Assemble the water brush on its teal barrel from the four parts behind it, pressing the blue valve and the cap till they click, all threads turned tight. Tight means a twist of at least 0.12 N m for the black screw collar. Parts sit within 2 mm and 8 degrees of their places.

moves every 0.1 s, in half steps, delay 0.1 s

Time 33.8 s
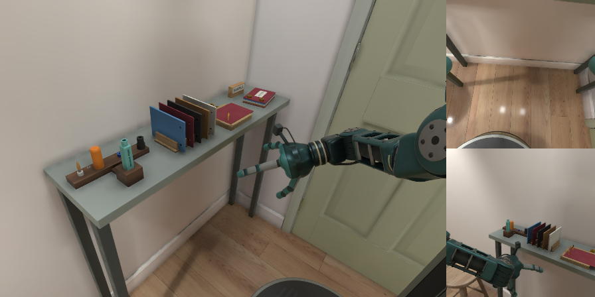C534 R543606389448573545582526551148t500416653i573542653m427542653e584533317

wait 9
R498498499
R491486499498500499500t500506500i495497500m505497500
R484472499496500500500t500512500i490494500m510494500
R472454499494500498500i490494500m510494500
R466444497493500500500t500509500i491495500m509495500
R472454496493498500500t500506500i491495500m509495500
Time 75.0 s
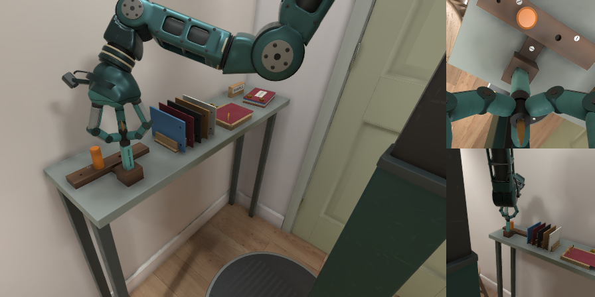C534 R456573369501600500577499563013t500485636i512507636m487508636e534523371

R501500498501608503500t500498501i501500501m499501501
R501500498501570503500t500497501i502501501m498501501
R500500500501524503500t500497501i502501501m497502501
R500500500500462500500t500497500i502501500m497502500
R500498500501414498500t500497500i503502500m497502500
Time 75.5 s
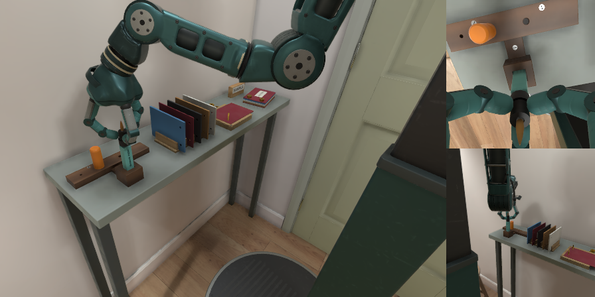C534 R456573369500600500596500527019t500482637i515508637m484509637e538524369

R497496501500388500500i504502500
R498498499498382499500
R500500500498382499500i501501500
R497500501498384499500
R497500501498384499500
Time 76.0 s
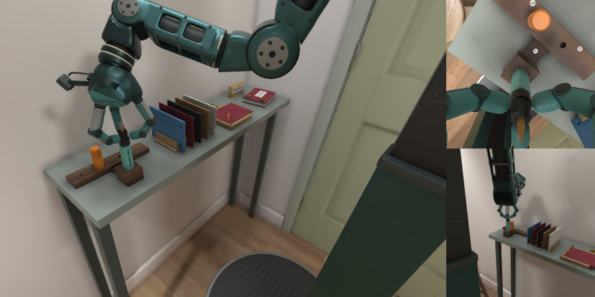C534 R456572369500600501528499596024t500480637i518510637m482510637e526520373

R498498499498390499500t500503500i497498500m503498500
R500498500500428500500t500505500i495497500m505497500
R500500500500478500500t500505500
R502502501500540500500t500504500i495497500m505497500
R502504501500588500500t500499500i495497499m501500499
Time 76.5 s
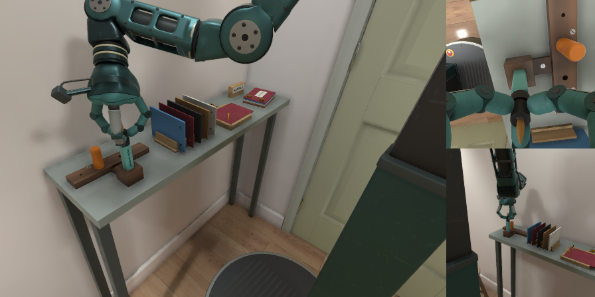C534 R456572369500600500487500599015t500484637i514508637m486508637e519516374

R502504501500612500500t500501499i497498498m503498498
R502502501500618500500t500504497i494496495m507496495
R500502500500618500500t500508495i491495492m510494493
R501502498502618501500t500506496i493496494m508495494
R501500498502616501500t500501499i498499499m502499499
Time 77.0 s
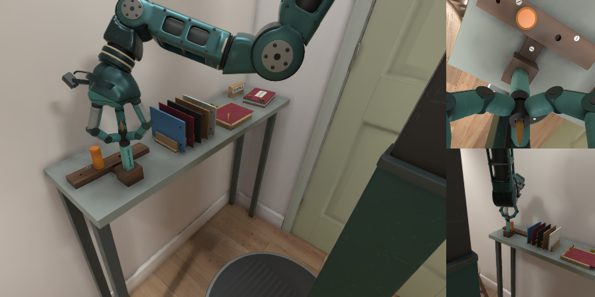C534 R456573369501600500577499563013t500485636i512507636m487507636e534523371

R501500498501608503500t500498501i501500501m499501501
R500500500501572503500t500497501i502501501m498501501
R500498500501524503500t500497500m497501500
R500498500500462500500t500497500i502501500m497502500
R500498500501412498500t500497500i503501500m497502500
